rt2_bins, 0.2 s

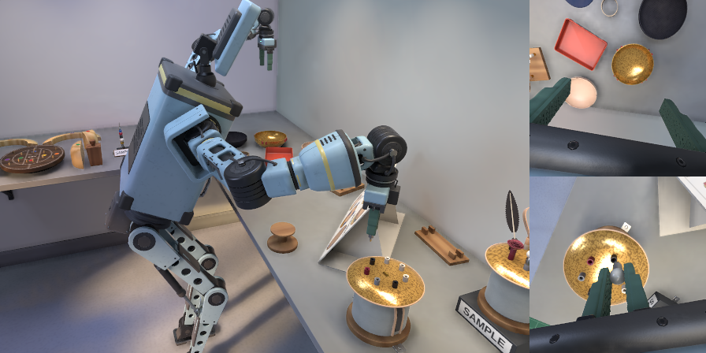R 388 -672 250, -1 1 -100, 64 77 0, 17. L 455 437 421, 0 0 -100, 0 100 0, 110. Base. Camera -91 -1370 774, 26 86 -44, 96 -29 1

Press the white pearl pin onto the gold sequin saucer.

0 123 92 125 128 128 124 255 128 128 128 128 128 128 0 128 128 128
